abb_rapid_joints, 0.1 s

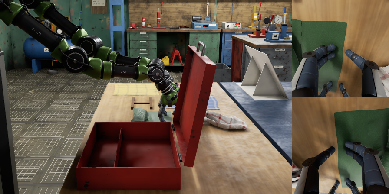R joints -13 42 41 -12 -44 -162, 754 -85 17, 0 0 -100, -100 0 0, 26, tips 0 -22 145, 12 21 147, -12 21 147. L joints -14 45 36 -13 -42 -159, 759 69 17, 0 0 -100, 100 0 0, 25, tips 0 22 145, 12 -20 146, -12 -21 146. Torso joints 681. Base. Camera 671 -1552 545, -2 96 -27, 100 2 0
T_ROB_R: MoveAbsJ [-12.7,42.1,41.2,-11.8,-44.5,-161.7], vmax, fine, tool0;
T_ROB_R: g_MoveTo 25.6;
T_ROB_R: Set_thumb [0.0,-21.8,145.2];
T_ROB_R: Set_index [11.5,20.8,146.7];
T_ROB_R: Set_middle [-11.5,21.0,146.7];
T_ROB_L: MoveAbsJ [-14.0,44.9,35.9,-13.2,-42.3,-159.5], vmax, fine, tool0;
T_ROB_L: g_MoveTo 25.1;
T_ROB_L: Set_thumb [0.0,21.6,145.4];
T_ROB_L: Set_index [11.5,-20.4,146.2];
T_ROB_L: Set_middle [-11.5,-20.7,146.1];
Set_torso [680.6];
Set_base [0.0,0.0,0.0];

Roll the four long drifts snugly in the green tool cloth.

T_ROB_R: MoveAbsJ [-12.7,42.5,40.1,-11.9,-43.8,-161.5], vmax, fine, tool0;
T_ROB_R: g_MoveTo 25.7;
T_ROB_R: Set_thumb [0.0,-21.9,145.2];
T_ROB_R: Set_index [11.5,20.9,146.7];
T_ROB_R: Set_middle [-11.5,21.1,146.9];
T_ROB_L: MoveAbsJ [-14.0,45.3,35.0,-13.3,-41.8,-159.3], vmax, fine, tool0;
T_ROB_L: g_MoveTo 26.1;
T_ROB_L: Set_thumb [0.0,22.6,145.4];
T_ROB_L: Set_index [11.5,-20.9,146.1];
T_ROB_L: Set_middle [-11.5,-21.1,146.2];
Set_base [0.0,0.2,0.0];
